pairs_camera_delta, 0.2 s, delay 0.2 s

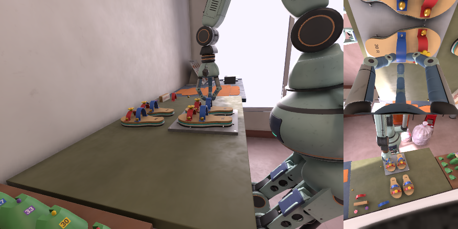R 169 -79 782, 9 95 29, -65 -16 74, 22, tips 0 -19 147, 18 11 146, -14 8 145. Base. Camera 254, -8 -95 -29

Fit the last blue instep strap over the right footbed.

position x=-1 y=-12 z=-4 grip=+8 thumb thumb_x=+0 thumb_y=-4 thumb_z=+0 index index_x=+3 index_y=+1 index_z=+0 middle middle_x=-3 middle_y=+2 middle_z=+0
